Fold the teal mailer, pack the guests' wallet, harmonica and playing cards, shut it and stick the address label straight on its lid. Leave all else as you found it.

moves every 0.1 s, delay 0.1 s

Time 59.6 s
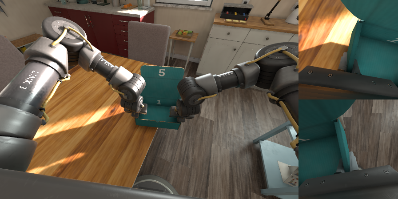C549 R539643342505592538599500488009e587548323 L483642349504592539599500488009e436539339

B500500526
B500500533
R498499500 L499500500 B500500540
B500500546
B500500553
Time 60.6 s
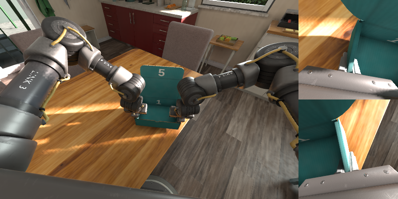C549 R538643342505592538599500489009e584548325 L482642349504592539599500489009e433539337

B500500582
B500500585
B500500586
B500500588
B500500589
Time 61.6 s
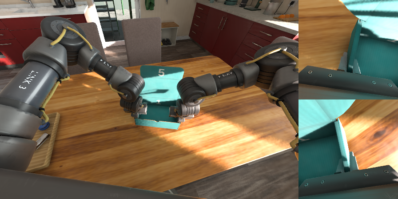C549 R538643342505592538599500489009e584548325 L482642349504592539599500489009e432539337

B500500580
B500500575
B500500570
B500500566
B500500561
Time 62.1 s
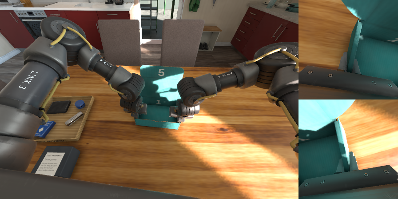C549 R538643342505592538599500489009e584548325 L482642349504592539599500489009e433539338

B500500555
B500500548
L501500500 B500500541
R501499499 L502500500 B500500535
B500500527
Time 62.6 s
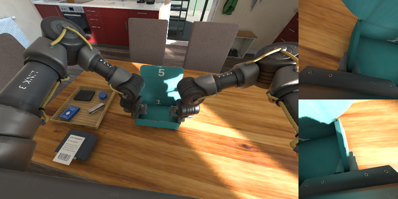C549 R538643342505592538599500489009e587548323 L482642349504592539599500489009e436539339

B500500519
L502500499 B500500512
R501500499
L502500500
hold
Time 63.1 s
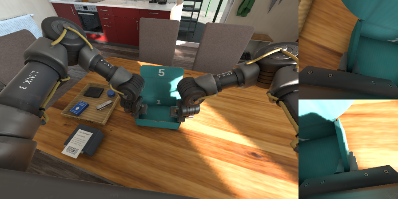C549 R539643342505592538599500489009e587548323 L483642349504592539599500489009e437539339

hold
hold
R500505500500500500500 L500506500500500500500
R500511500 L500511500
R500514500 L500514500
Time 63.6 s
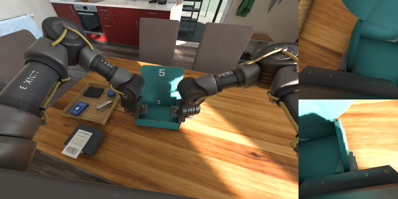C549 R539644342505592538599500488009e587550323 L483644349504592539599500488009e436541340

R500510500500500500517 L500511500
R500502498 L500508499
R499491496 L499506499
R499473491e494470499
R500455487e494447495
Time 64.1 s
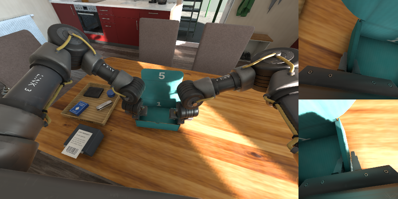C549 R539645341505592538599500488026e586548323 L483647349504593538599500488009e436543340

R503447484498503502500e504441489
R508451485495507506500
R516465492489516513500
R522480499483523520500 L500505500
R527488503479528524500e577517468
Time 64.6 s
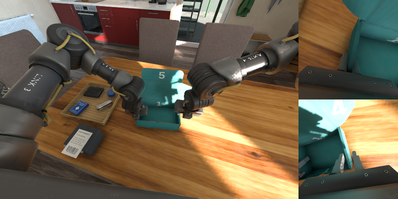C549 R543624336499595530596509474026e601530315 L483647350504593538599500489009e436543340

R528490504479528525500e571523465
R528490504480529525500e564523462
R527490504480529526500e554522461
R525490506480529525500
R523490510480528525522
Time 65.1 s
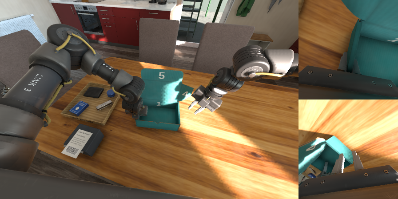C549 R556619337465594505563527427026e630541297 L483647349504593537599500488009e436543340

R520489519480528525500
R519489530480528525500
R513489544482526523500
R505489556483524521500
R500489564484523520500
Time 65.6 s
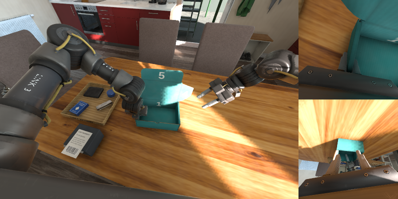C549 R564614351431573501513514402048e635553293 L482647349504593537599500488009e436543340

R498490561485521518500
R495493540491514512500
R490497518496506505500
R491499503
hold
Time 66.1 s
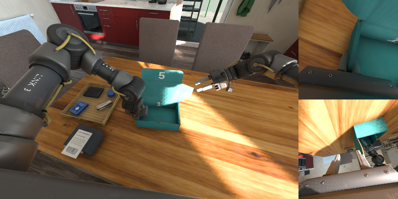C549 R563610370418557508488497401048e629558300 L483647349504593537599500488009e436543340

hold
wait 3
R499500500
hold
R499501500
hold
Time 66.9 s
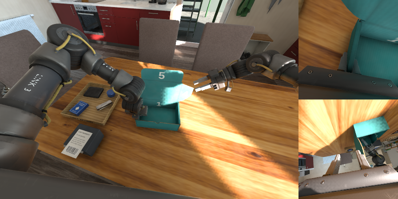C549 R562610371419558508488497401048e628558300 L483647349504593537599500488009e436543340

hold
hold
R485499500
R472498497
R469498486e504504496
R477499475
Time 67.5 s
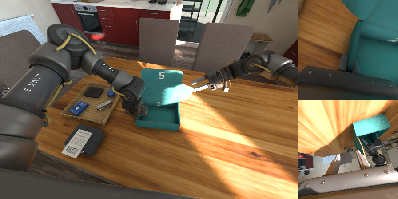C549 R555610370419558508488497401048e628560301 L483647349504593537599500488009e436543340

R480499470
R476499471
R469500480
R464499489500500501497
R460500497
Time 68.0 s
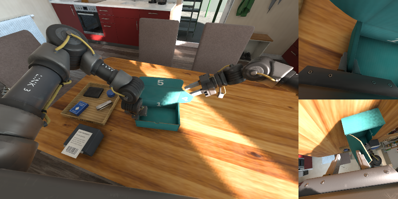C549 R544610358419558508488497401048e631563297 L482647349506592538599499488009e434543340

R462501502500500500484
R472501507500499500500
R485501510500497500468
R495501511500496501500
R499501510500495500500
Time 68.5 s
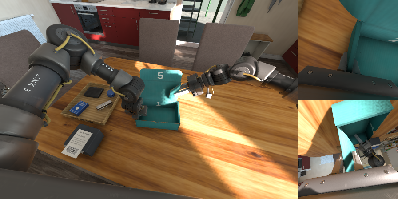C549 R531610359419558506491497400012e624564304 L483647349504593537599500489009e436543340

R500501507
R500500504500499500500
R500500502
hold
hold
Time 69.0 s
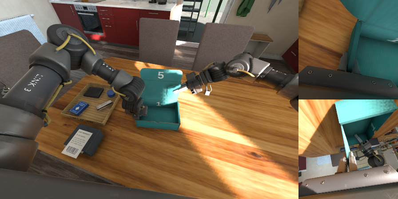C549 R531610361418558503494497400006e622563305 L482647349504593537599500489009e436543340

R500502502 L500499499503501500517
R500503501 L500490497
L500470492
R499502499 L499451487502501500500e502456491
L492445485501497499500e494450488
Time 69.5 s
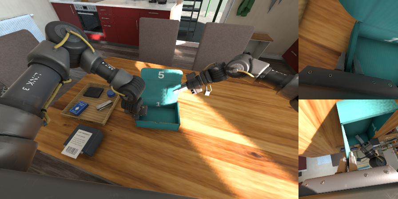C549 R531611361418557503494497400006e622564305 L482640347504592539599500489026e436534338

L484452489498491498500e486455486
L468467499495480497500
L455482508493470495540
L446493517492465494540
L442497524491463493540
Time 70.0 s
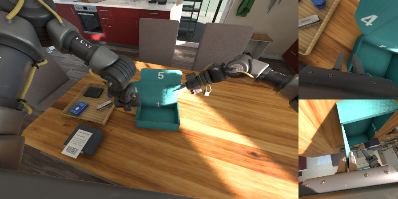C549 R531611361418557503494497400006e622564305 L469623346499594533598495518031e419522333

L439500534491465494540
L437503542492466494540e445511486
L436505548492467495540e456513488
L438506550493468495527e468514491
L438507552493468495500e475524496
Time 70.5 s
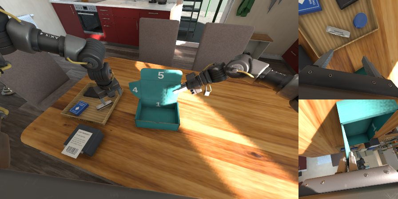C549 R531611361418557503494497400006e623564305 L440624364494598517571492570103e395527327

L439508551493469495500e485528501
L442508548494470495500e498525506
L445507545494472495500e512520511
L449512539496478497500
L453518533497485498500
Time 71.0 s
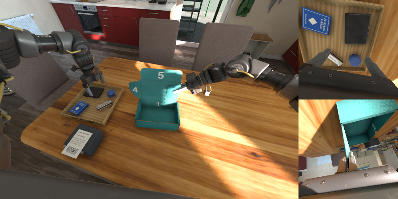C549 R531611361418557503494497400006e623564305 L410627387499600502527498596109e395539331

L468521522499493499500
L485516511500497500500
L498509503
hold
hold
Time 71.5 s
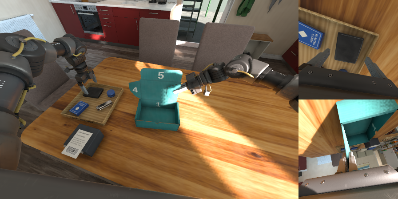C549 R531611362418557503494497400006e622564305 L399635395500600500517500599109e401547334

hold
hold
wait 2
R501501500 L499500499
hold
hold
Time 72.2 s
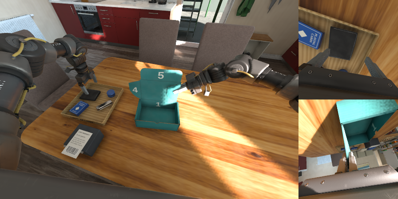C549 R531611362418557503494497400006e622564305 L399635394500600501517500599109e400547334

L500499500
hold
hold
L492507488
L485514479499500500500
L486522480
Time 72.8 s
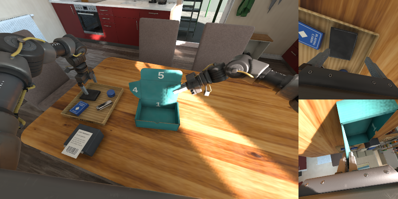C549 R531611362418557503494497400006e622564305 L397636392499600500517500599109e394547331

R500501499 L494525492
L500525499e499523502
L501521501
L500513500
L500505500
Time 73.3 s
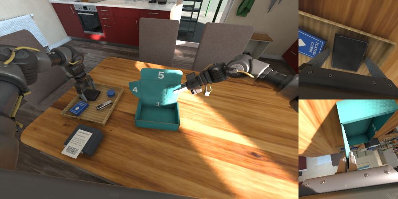C549 R531610361418557503494497400006e623564305 L395647388500600500517501599109e392555331

hold
L501500500500500500460
L500500500500500500460
L500500499500500500460
L500500499500500500460
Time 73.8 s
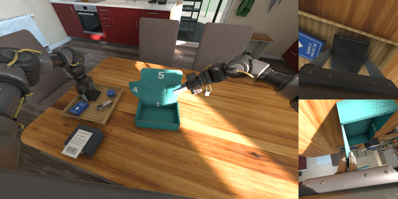C549 R531610361418557503494497400006e623564305 L395647389500600500517500599092e393555331

L500500500500500500490
L500500500500500500490
L500500500500500500490
L500500500500500500490
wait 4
L501479500
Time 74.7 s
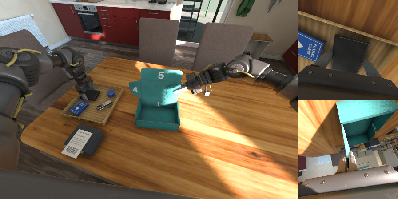C549 R531610361418557503494497400006e623564305 L395647388500600500517500599088e393555331

L503459498
L513448491
L526455480500499500500
L544469469e483476487
L556482460499498500500e488479489
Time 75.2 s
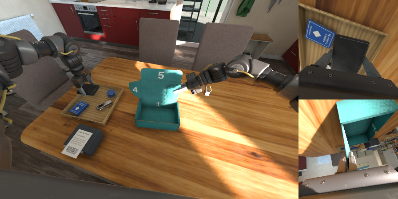C549 R531611361418557503494497400006e623564305 L404628382500600501516499599088e386542326

L564490453e496482494
L565491452499498499500e504481498
L565491452e513481503
L566491452499498500500e521484508
L568493456499498500500e531490514
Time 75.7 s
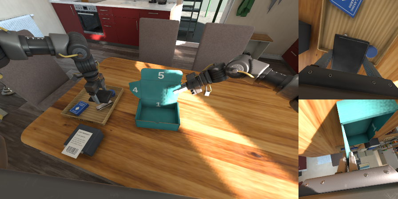C549 R531611361418557503494497400006e623564305 L435624360499600501513499599088e389533326

L570494461e541494518
L570498471499499499500e550497520
L571500480e557498520
L571502488e562501518
L572503492e565503515
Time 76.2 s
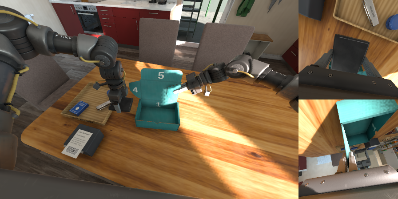C549 R531611361418557503494497400006e623564305 L468622347500600500512500599088e413531335

L570504494e565506511
L571504495e568505506
L569506495500499500500e566508502
L566510496e564510498
L544524498e544518499
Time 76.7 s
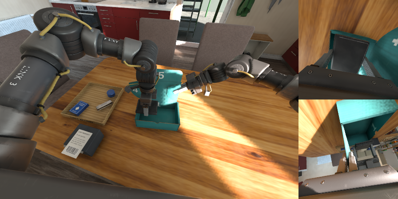C549 R531611361418557503494497400006e623564305 L498625344499600500511500599088e439533338

L522539500
L505547502
L499547503
L499538502
L500526500
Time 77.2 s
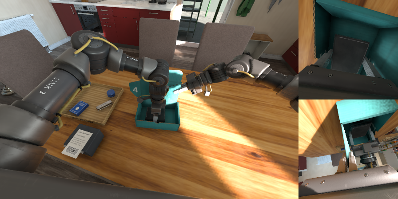C549 R531611361418557503494497400006e623564305 L507644344500600500511500599088e453546338

L500512500
hold
L499501500
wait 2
L500501500500500500515
hold
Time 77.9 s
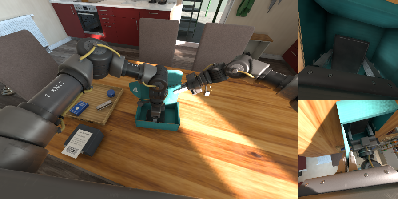C549 R531611361418557503494497400006e623564305 L507648345500600500511500599088e453551339

hold
hold
L500487500
L500465500e495474499
L497447501e492459497
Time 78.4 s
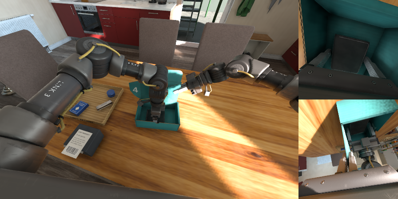C549 R531611361418557503494497400006e623564305 L507643344500600500511500599103e453548338

L493440501500499500500
L476452501500494500500e472463497
L450471502500487500500e451469498
L429488503499481500500e432481499
L419494504499479500500e424489496
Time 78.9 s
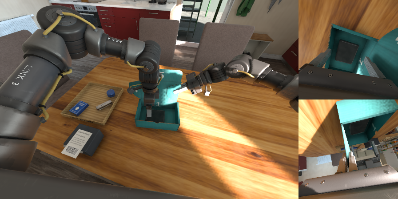C549 R531610361418557503494497400006e622564305 L494624345500600501500499600103e442532337

L419495504499479500500e423495491
L421496505500480501500
L423499506500479501484
L421502509500475501500
L422505512499473500500e435508474
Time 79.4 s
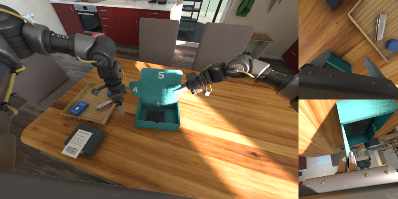C549 R531610361418557503494497400006e623564305 L452622348500600500460500592090e398531330

L422507514500472500500e440508471
L422508514500472500500
L422508514500472501500
L423508515500472501500
L423508515500472501500e466512473
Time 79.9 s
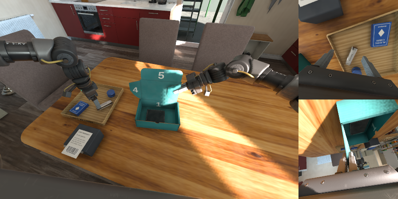C549 R531611361418557503494497400006e623564305 L414626355500600500423500563087e373537315

L428512514500476501500e473511477
L437518511500484500500e481511483
L456521508500491501500
L478517504
L495510502
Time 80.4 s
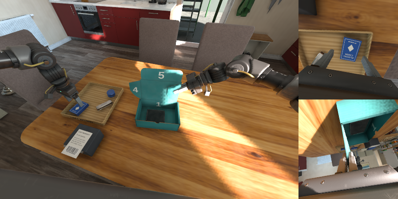C549 R531611361418557503494497400006e623564305 L388633359500600499409501541087e364541308

hold
hold
L501500501
hold
L501503501
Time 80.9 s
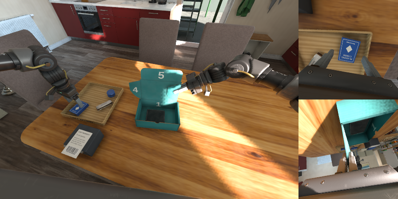C549 R531611361418557503494497400006e623564305 L388635359500600499409500542087e364542309

L501514500
L501527501
L501532501
L501527501
L500516500
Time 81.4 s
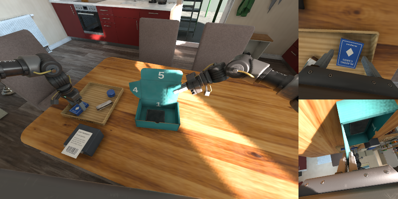C549 R531611361418557503494497400006e623564305 L388646359499600499409500542087e366548311

L500506499
hold
L500500500501500500460
L500500501501500500460
L500500500500500500460
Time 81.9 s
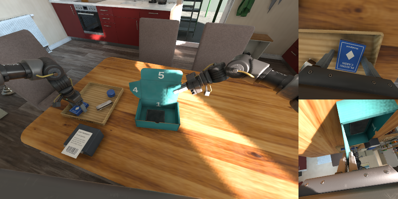C549 R531611361418557503494497400006e623564305 L388647359500600500409500542076e365549311

L500500500500500500460
L500500500500500500490
L500500500500500500490
L500500500500500500490
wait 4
L501480500
L502460500500501500500
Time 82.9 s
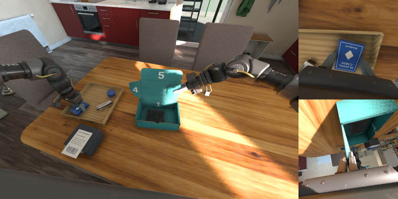C549 R531611361418557503494497400006e623564305 L388647359499600500409499542065e365548310

L511449499500506500500e499471494
L524456495499512500500
L544470492499521500500
L560482489499528500500
L568490487499533500500
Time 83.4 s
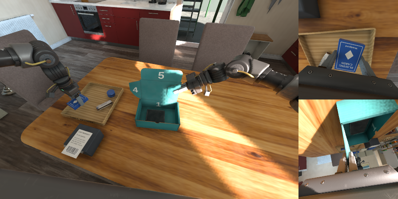C549 R531611361418557503494497400006e623564305 L400628357500600500419500559065e368538312

L570491487500534500500e533486525
L571491487500534499500e538485526
L570491487499534499500e543485527
L571492487499534499500e547488527
L571493487500533500500e552488526
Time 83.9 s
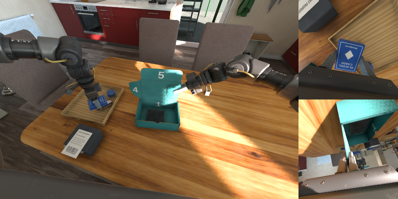C549 R531611361418557503494497400006e623564305 L434624351500600500464500593065e387531325

L570495489500525500500e556491524
L569497492500517499500e559496522
L568501494500511499500e560499519
L567503495500508499500
L568503495500507500500
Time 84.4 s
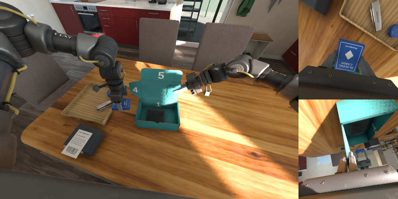C549 R531611361418557503494497400006e623564305 L467622347500600500498500600065e416529335

L569503495500506500500
L568503495500506500500e565504504
L564506496500506499500e562504499
L552515497500505499500e552511498
L538527499500504499500
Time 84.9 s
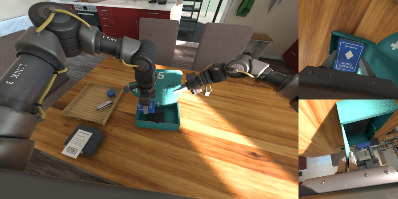C549 R531611361418557503494497400006e622564305 L500625344500600500509500600065e447532337

L520538501
L508542502
L500536501
L498525501
L499512501501500500500
